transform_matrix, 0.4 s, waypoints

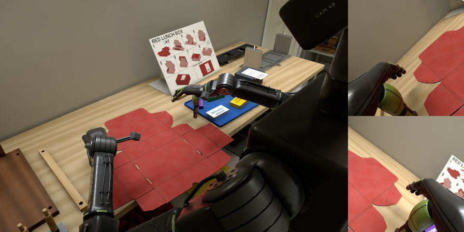R 590 -204 880, 31 16 -94, 93 14 33, 96, tips 15 -12 123, 21 106 124, 4 107 125, -13 107 122, -28 104 102. L 624 173 863, 35 -8 -93, -90 26 -36, 96, tips 15 12 123, 21 -105 124, 4 -106 125, -13 -107 122, -28 -104 102. Base. Camera -58 435 1482, 61 -54 -58, -68 -73 -3
right matrix: -0.181 0.933 0.311 0.590 0.978 0.138 0.158 -0.204 0.105 0.333 -0.937 0.880; gripper: 0.096; thumb: 0.015 -0.012 0.123; index: 0.021 0.106 0.124; middle: 0.004 0.107 0.125; ring: -0.013 0.107 0.122; little: -0.028 0.104 0.102
left matrix: -0.272 -0.896 0.350 0.624 -0.962 0.260 -0.081 0.173 -0.019 -0.359 -0.933 0.863; gripper: 0.096; thumb: 0.015 0.012 0.123; index: 0.021 -0.105 0.124; middle: 0.004 -0.106 0.125; ring: -0.013 -0.107 0.122; little: -0.028 -0.104 0.102
base: 0.000 0.000 0.000

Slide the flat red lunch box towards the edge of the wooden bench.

right matrix: -0.258 0.893 0.370 0.585 0.966 0.235 0.106 -0.204 0.008 0.385 -0.923 0.840; ring: -0.012 0.107 0.121; little: -0.028 0.104 0.103
left matrix: -0.263 -0.899 0.350 0.625 -0.964 0.253 -0.077 0.175 -0.019 -0.358 -0.934 0.832
